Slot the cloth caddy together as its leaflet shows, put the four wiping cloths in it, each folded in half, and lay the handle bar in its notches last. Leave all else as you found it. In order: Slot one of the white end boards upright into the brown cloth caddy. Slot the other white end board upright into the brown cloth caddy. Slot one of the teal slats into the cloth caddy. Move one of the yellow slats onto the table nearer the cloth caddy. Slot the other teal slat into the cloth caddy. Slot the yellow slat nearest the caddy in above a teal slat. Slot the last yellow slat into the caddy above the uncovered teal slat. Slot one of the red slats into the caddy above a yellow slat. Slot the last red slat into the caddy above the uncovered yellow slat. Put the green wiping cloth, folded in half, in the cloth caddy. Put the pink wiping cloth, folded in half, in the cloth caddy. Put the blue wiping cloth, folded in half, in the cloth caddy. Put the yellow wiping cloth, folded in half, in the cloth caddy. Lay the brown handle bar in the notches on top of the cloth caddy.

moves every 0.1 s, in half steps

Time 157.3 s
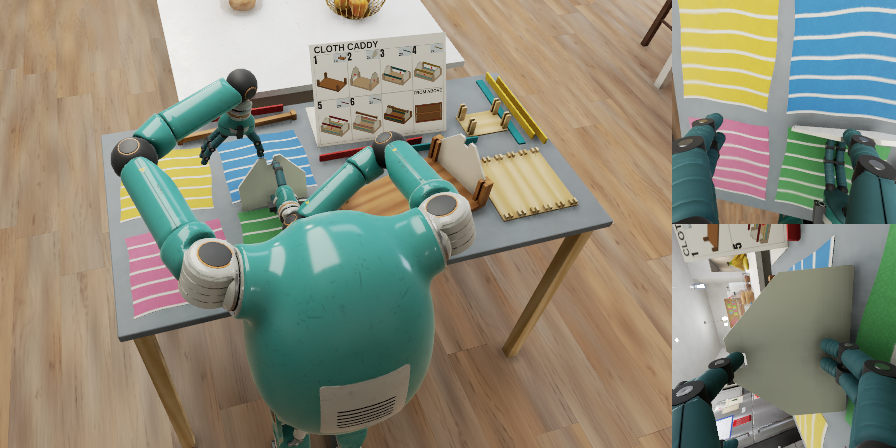C550 R475785521472531591505595469081t500447646i512545647m488546647e547744512 L448765524481598504594517531126t500575645i512426647m488426647e408716468

R523480508477500503500t500506500i500488500m500488500 Lt500497502
R525480507476500504500t500508500i500490500m500489500 L499506498499500503500
R525478509475498502500t500509500i500495500m500495500
R524478509475498502500t500509500i500496500m500495500
R519478509475498502500t500509500
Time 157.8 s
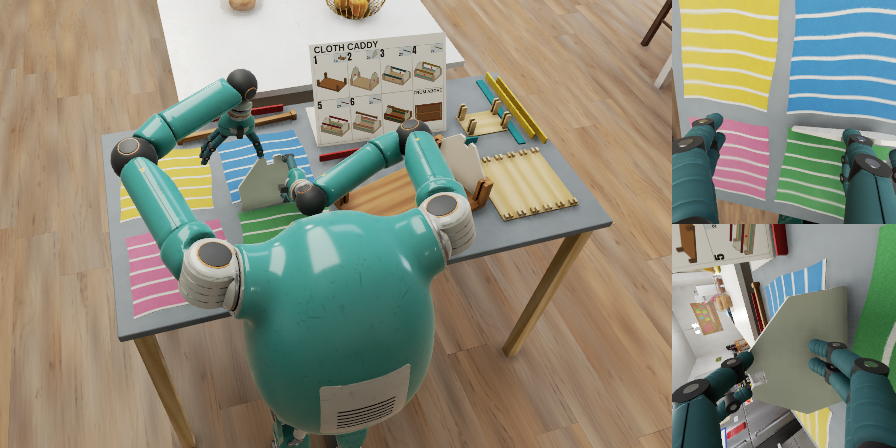C550 R482780523470551581504585448058t500459646i512534647m488534647e560738516 L447765524481598504593517532126t500575646i512426647m488426647e407716468

R516480506473496503500t500501500i500497500m500497500 Lt500497501
R511480506474496500500t500504499i500495499m500495499
R508480508474496500500t500501500i500499500m500499500
R505480507474494500500t500505500i500498500m500498500
R507482506474494500500t500503500i500502500m500502500
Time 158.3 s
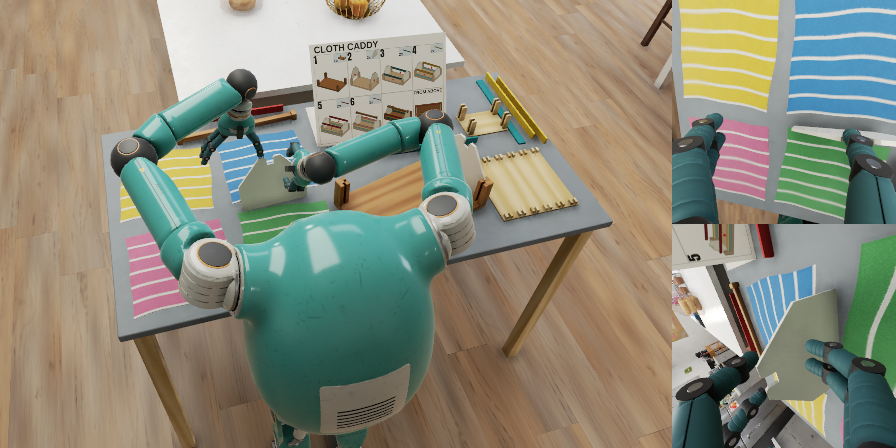C550 R484774524466569564507570429050t500464645i512531646m488531646e572731517 L447765524481598504593516532126t500575646i512426647m488426647e407716468

R507482506476496500500t500503500i500502500m500502500
R505480507475496498500
R504480505473494499500 Lt500497500
R505480507474494500500
R503484507476494500500 Lt500497501
